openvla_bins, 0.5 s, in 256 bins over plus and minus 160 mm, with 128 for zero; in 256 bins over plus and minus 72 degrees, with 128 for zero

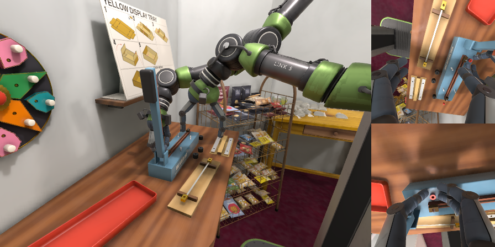R -94 91 645, -2 94 35, 39 -32 86, 17, tips 0 -18 146, 12 16 146, -12 16 147. L 50 18 568, -3 94 35, -98 -10 20, 101, tips 0 59 146, 12 -58 147, -12 -58 147. Base. Camera 382, 2 -94 -35

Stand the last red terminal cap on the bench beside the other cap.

131 129 125 128 129 128 35 128 128 128 128 128 128 128 128 128 128 128 128 128 128 128 203 128 128 128 128 128 128 128 128 128 128 128 128
